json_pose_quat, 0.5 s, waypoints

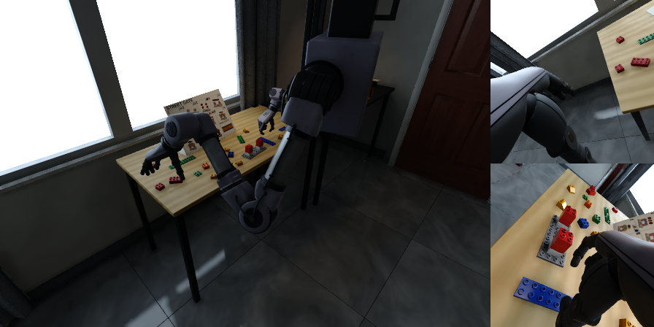R 427 -477 65, 0 1 -100, 48 88 0, 29, tips 16 16 110, 24 77 111, 5 44 74, -11 40 66, -27 38 59. L 460 340 288, 0 0 -100, -100 0 0, 96, tips 15 12 123, 26 -105 124, 5 -106 125, -16 -106 122, -40 -102 103. Base. Camera -90 862 789, 37 -75 -55, -90 -44 -1
{"right": {"position": [0.427, -0.477, 0.065], "rotation": [0.003, -0.245, -0.969, -0.002], "gripper": 0.029, "thumb": [0.016, 0.016, 0.110], "index": [0.024, 0.077, 0.111], "middle": [0.005, 0.044, 0.074], "ring": [-0.011, 0.040, 0.066], "little": [-0.027, 0.038, 0.059]}, "left": {"position": [0.460, 0.340, 0.288], "rotation": [0.000, 0.707, -0.707, 0.001], "gripper": 0.096, "thumb": [0.015, 0.012, 0.123], "index": [0.026, -0.105, 0.124], "middle": [0.005, -0.106, 0.125], "ring": [-0.016, -0.106, 0.122], "little": [-0.040, -0.102, 0.103]}, "base": [0.000, 0.000, 0.000]}

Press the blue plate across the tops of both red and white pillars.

{"right": {"position": [0.426, -0.488, 0.029], "rotation": [0.001, -0.250, -0.968, 0.001], "gripper": 0.027, "thumb": [0.015, 0.017, 0.109], "index": [0.024, 0.076, 0.110], "middle": [0.005, 0.044, 0.075], "little": [-0.027, 0.038, 0.060]}}
